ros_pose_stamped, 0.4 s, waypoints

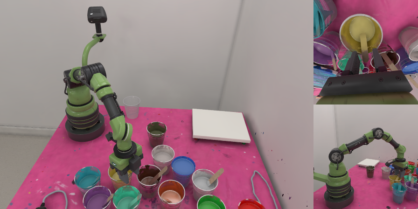R 263 -325 112, 6 -4 -100, 60 80 0, 36. Camera 371 -792 728, -4 81 -58, 100 6 2
pose: {position: {x: 0.2631, y: -0.3251, z: 0.1121}, orientation: {x: 0.315, y: 0.948, z: -0.010, w: 0.035}}
gripper: {position: 0.0362}

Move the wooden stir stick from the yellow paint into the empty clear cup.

pose: {position: {x: 0.2631, y: -0.3251, z: 0.1122}, orientation: {x: 0.315, y: 0.949, z: -0.010, w: 0.035}}
gripper: {position: 0.0226}
